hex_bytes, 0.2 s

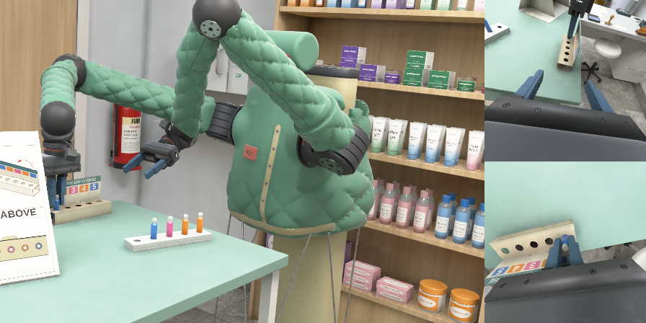R -437 412 1419, 0 100 -1, -61 0 -79, 14. L -271 368 1631, -54 46 -71, -79 1 61, 80. Camera 467, 2 19 98, 100 -8 0

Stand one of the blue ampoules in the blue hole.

7F57FF839800800800E9B800800800800800800455
